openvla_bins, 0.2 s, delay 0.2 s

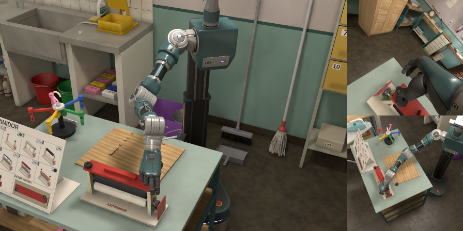R -64 258 1405, 0 85 53, -6 53 -85, 39, tips 19 20 124, 23 74 125, 6 74 125, -10 40 66, -22 39 59. Base. Camera 1171, 2 -83 -55

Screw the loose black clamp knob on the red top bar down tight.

123 121 137 129 129 127 94 127 126 128 128 128 128 128 128 128 128 128 128 128 128 128 128 128 128
